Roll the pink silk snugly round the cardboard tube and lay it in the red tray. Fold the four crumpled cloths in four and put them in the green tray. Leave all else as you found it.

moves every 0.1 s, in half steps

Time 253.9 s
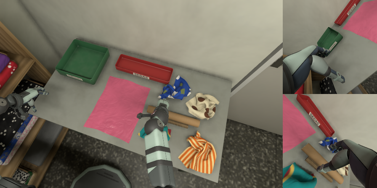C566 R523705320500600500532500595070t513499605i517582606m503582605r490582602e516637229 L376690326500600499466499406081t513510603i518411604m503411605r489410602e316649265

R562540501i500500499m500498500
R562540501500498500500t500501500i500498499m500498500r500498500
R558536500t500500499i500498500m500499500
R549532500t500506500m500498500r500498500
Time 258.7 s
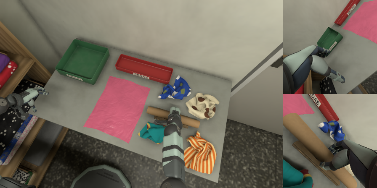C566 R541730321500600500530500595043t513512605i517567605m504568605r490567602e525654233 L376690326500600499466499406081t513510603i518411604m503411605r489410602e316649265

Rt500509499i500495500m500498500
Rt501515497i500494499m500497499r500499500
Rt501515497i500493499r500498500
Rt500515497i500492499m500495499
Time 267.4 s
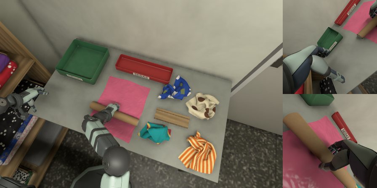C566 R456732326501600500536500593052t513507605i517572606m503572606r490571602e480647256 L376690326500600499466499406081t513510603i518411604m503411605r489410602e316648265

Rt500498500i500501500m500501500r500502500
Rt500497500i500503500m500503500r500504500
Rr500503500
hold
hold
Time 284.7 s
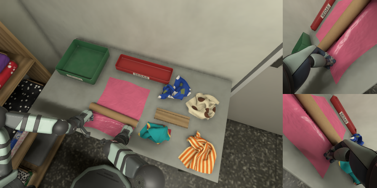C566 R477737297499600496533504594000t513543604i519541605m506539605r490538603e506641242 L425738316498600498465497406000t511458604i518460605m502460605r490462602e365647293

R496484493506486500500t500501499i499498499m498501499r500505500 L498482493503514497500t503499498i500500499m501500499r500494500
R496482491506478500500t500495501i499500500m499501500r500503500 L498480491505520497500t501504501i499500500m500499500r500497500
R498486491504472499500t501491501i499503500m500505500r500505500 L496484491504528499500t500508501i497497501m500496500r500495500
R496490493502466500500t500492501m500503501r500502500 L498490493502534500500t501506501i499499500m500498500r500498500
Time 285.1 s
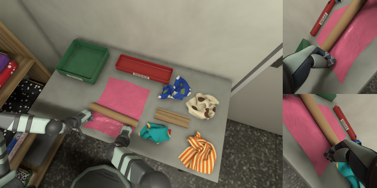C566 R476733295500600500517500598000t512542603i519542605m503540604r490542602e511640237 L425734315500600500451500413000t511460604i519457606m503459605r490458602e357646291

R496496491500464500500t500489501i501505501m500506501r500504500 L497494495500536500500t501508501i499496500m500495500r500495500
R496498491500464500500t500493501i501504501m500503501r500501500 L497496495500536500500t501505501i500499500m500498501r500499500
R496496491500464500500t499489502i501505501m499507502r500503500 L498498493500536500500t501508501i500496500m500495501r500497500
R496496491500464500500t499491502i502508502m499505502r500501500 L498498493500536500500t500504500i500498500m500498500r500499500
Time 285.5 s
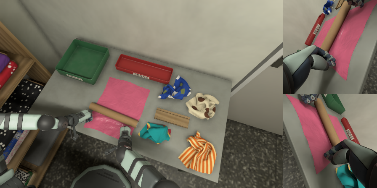C566 R476733294500600500493500600000t511541601i519541605m503541604r490545602e520643231 L425733314500600500431500427000t512465604i518455606m503455605r490455602e347650290

R496498491500464502500t499488501i502507501m499508502r500504500 L498496493500536500500t500506500i500495500m500495500r500496500
R496498491500464502500t500494501m500502501r500501500 L498496493500536500500t501501500i499499500m500499500r500498500e472518497
R496496491500464500500t501495500i500506500m500504500r500503500 L497498495500536500500t501504500i499496500m500496500r500496500
R496496491500464500500t501498501i500506501m501501500r500501500 L498498493500536500500t500501500i499498500m500498500r500498500
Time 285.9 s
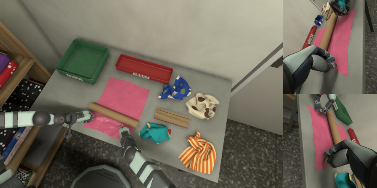C566 R475732292500600500463500593003t510530603i519544606m502548606r490548602e525646226 L424733313500600500412500452006t513470604i518452606m503452605r490451602e341653289

R496496491500464500500t501496501i500508501m501504500r500505500e519518488 L498496493500536500500t500505500i500495500m500495500r500495500
R496498491500464500500t501499501i500508501m500501500r500502500 L498496493500536502500t500502500i500499500m500499500r500498500
R498498491500464500500t501497500i499509500m500504499r500504500 L497498495500534502500t500504500i500496500m500496500r500496500
R498498491500464500500t501501501i499503499m500500499r500499500 L498498493500534500500t500501500i500499500m500499500r500499500
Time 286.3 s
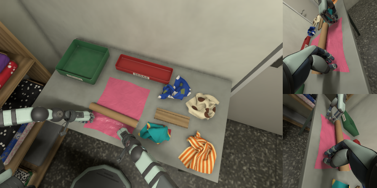C566 R474732291500600500439500579011t512527604i519550608m503551605r490552602e528649224 L424732312500600500402500478013t512474604i517448606m503448605r490447602e339654289

R496496491500464500500t501498501i499506499m501503500r500503500 L498498493500536500500t500504500i500496500m500495500r500496500e501510504
R496496491500464500500t501500501i500501499m500501501r500501500 L498496493500536500500t500502500i500499500m500499500r500499500
R496496491500468502500t501496500i500504499m500504500r500505500 L498496493500532500500t500505500i500496500m500496500r500496500
R496498493500472502500t500499500i500499499m500501500r500501500 L497498495500528500500t500502500i500499500m500499500r500499500
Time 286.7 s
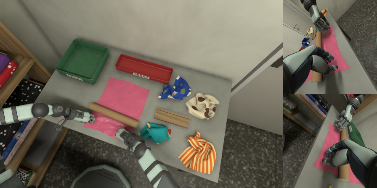C566 R473731289500600500420500560015t513526605i518553606m503554605r490554602e529649224 L423732311500600500400500505020t512477604i517445606m503444605r490444602e340655290

R498498493500478500500t500497500i500503500m500503500r500503500 L499498496500522500500t500504500i500496500m500496500r500496500
R499498496500486500500t500495500i500506500m500505500r500505500 L499498496500514500500
L499498498500508500500
R499498498500498500500
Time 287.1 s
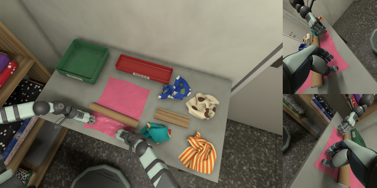C566 R473731288499600500413500550025t513521605i518559605m503558605r490559602e528649225 L423732311500600500401500517027t512480604i517441606m503441605r490440602e341655290

Ri500501500
Rt500499500
R500500498 Li500499500
R500502498 L501502496
R502506499t500499500i500501500m500501500r500501500 L501506494t500501500i500499500m500499500r500499500
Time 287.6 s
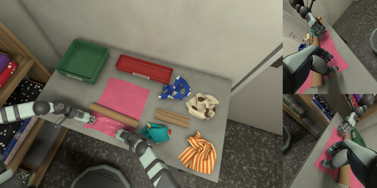C566 R473731288499600500413500549028t512519605i518560605m503559605r490560602e528649225 L423732310500600500401500517028t512481604i518440606m503440605r490440602e341655290

R504512499 L504512493
R504514499t500499500m500501500 L506514491502498500500t500502500i500499500m500498500r500498500
R505516497502500500500t500498500i500501500m500501500r500501500 L506516491
R505516497 L504514491i500499500
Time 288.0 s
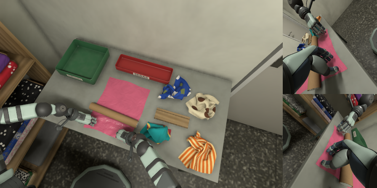C566 R474734288499600500413499549029t512519605i518561605m503560605r490561602e529651225 L424734309500600500401500517030t512482604i518439606m503439605r490439602e342656291

R504510499m500501500 L502510492
R502504499 L501506496
R500502498
hold
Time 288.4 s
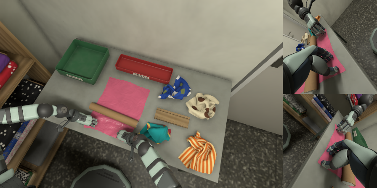C566 R475736288499600501413499549032t512517605i518561605m503561605r490562602e529652226 L425737308500600500401500516032t512483604i518439606m503438605r490438602e343656292

hold
hold
R499500498 L500502498
R499504498 L500504498
R499508498 L499506498
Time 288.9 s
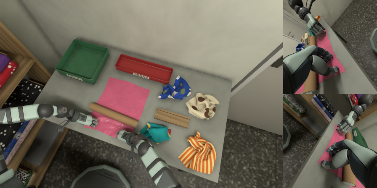C566 R475736288499600501413499549032t512517605i518561605m503562605r490562602e529652226 L425737308500600500401500516032t512483604i518439606m503438605r490438602e343657292

R500508498 L499508498
R500510498 L499510498
Lt501500500
R502508499
Rt501501500 Li501498500
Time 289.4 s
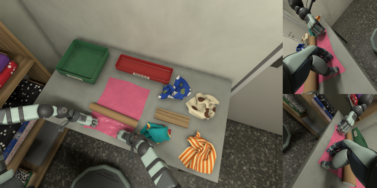C566 R475737288499600501413499549032t512517605i518561605m503561605r490562602e529652226 L425737308501600501401501516032t512483604i517439605m503438605r490438602e343657292

hold
Ri499501500 Lt501500501
Lm501500500
hold
Rt501501500
Rt500501500r500498500 Lt501499500r500502500
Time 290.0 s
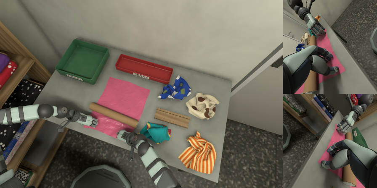C566 R475737288499600501413499549032t513517604i517562605m503562605r490562602e529652226 L425737308500600501401500516032t512483605i518438605m504438605r490438602e343657292

Rt501507499i500496499m500498499r500494500 L496508499t501493499i499502500m500502500r500506500
Rt501513497i500493498m500496499 Lt501488497i499506499m500503499
R500506498t501518496i500491498m500495499 Lt502485497i499508499m500504499
Rt502522493i500489497m500494498 Lt502483495i500511498m500506499r500502500
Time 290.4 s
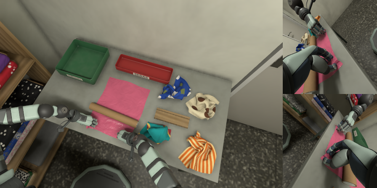C566 R475737289499600501413499549017t513528602i517555604m503559604r490556602e529652226 L425737308501600501401500517019t513473603i517441605m504441604r490444602e343657292

Ri500490498m500493499r500498500 L496506499500500502500i500510498m500505499r500502500
R501506496t501506498i500495499r500497500 Lt500494498r500503500
R501506496t500498502i500498501r500496500 L497508497t499502501i500505499r500503500
Rt499495503i500500501m500498501r500496500 Lt499506503i500503500m500500501r500503500
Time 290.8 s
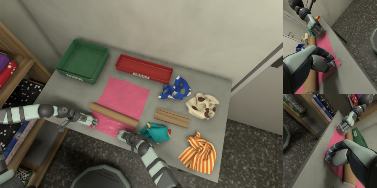C566 R475737289499600501413498549002t514537600i517550603m503554603r490552603e529653226 L425738308501600500401501517005t514464600i517446604m504446604r490447602e343657292

R501508496t499494503r500497500 L494508499t499508503i500501500
Rt499494502i500501501r500497500 Lt499507503i500501501r500502500
Ri500502501 Li500500501
Rt500496501m500500501 L496510499t500503501
Rt500494501i501504501m500501501r500503500 Lt500504500m499499500r500498500
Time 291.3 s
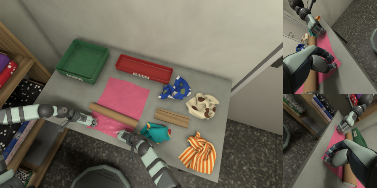C566 R474737289499600501413498549007t513532602i517549604m503553604r490549603e529653226 L425737308501600500401501517013t513471603i517445605m504446605r490449602e343657292

Rt500495502i501505502m500502501r500504500 L496510499t500504501i500501501m499501501r500497500
Rt499493502m500501501r500504500 Lt500502501i500499501m500499501r500498500
Rt500498501i500503501r500500499 L494508499t500496500i500501500m500501500r500502500
R503508497t500503499i500499500m500499500r500496500 Lt501491498i500504499m500502499r500503500
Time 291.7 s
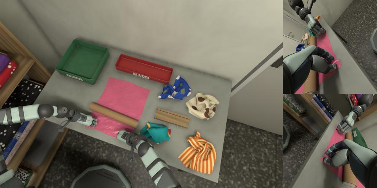C566 R474737289499600501413498549010t513529603i518551604m503554604r490553602e529653226 L425737308501600500401501517014t513472604i517445605m503445605r490447602e343657292

Rt500503500i500500501 Lt500493498i500504499r500503500
Rt500501500 Lt500498500i500503500r500502500
Ri500501500 Lt500502501i500502500
Rt500499501r500499500 Lt500503501i500501500r500501500
Rt500498501i500501500 Lr500501500
